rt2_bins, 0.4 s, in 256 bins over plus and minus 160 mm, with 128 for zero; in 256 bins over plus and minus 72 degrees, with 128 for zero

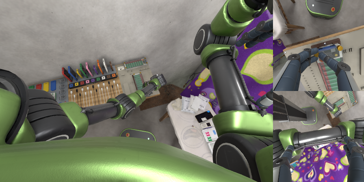R 271 -208 1622, 0 0 -100, 100 0 0, 126, tips 0 -75 146, 12 74 147, -12 74 147. L 497 -13 901, 0 1 -100, -7 100 1, 0, tips 0 8 145, 12 -9 147, -12 -8 147. Base. Head 10 66. Camera 94 9 1814, 40 7 -91, 17 -99 0

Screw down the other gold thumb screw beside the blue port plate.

0 128 128 128 128 128 128 0 128 128 128 128 128 128 128 128 128 128 128 128 128 128 128 211 128 140 131 128 116 130 128 117 130 128 128 128 128 128
